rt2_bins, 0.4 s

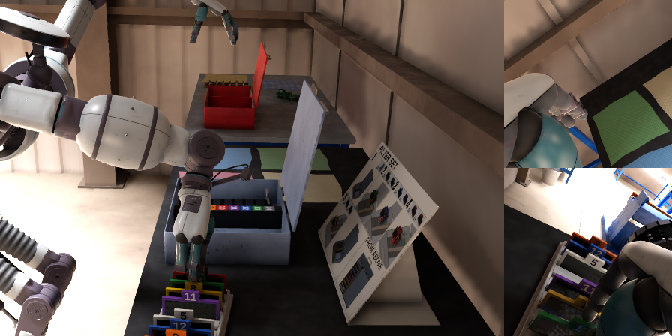R 682 -722 939, 0 -4 -100, -25 -97 4, 3, tips 22 41 153, 24 74 155, 9 54 93. L 686 307 1282, 0 0 -100, -100 0 0, 119, tips 21 13 152, 30 -130 154, 6 -130 154. Base. Camera 745 -1747 1535, 4 94 -34, 100 -3 3

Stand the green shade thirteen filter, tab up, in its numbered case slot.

0 128 128 128 128 128 128 255 127 134 128 129 121 128 128 128 128 128 128 128 128 128 128 0 128 128 128 128 128 128 128 128 128 128 128 128
